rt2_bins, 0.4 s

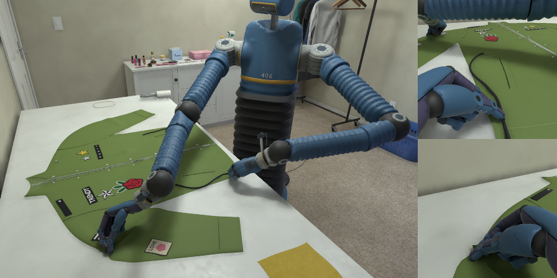R 1145 -277 13, 71 3 -70, 4 -100 -1, 0, tips 19 34 145, 16 50 138, 7 37 67, -10 36 58. L 647 -33 16, -44 -50 -74, -75 66 0, 0, tips 20 -36 144, 15 -43 143, 7 -37 67, -10 -36 58. Camera 1633 191 682, -85 -28 -45, -32 95 1

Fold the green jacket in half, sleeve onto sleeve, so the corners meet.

0 128 128 128 128 128 128 255 128 128 128 128 128 128 128 128 128 128 128 128 134 124 138 128 128 130 254 125 174 138 121 82 151 128 130 135 129 131 134
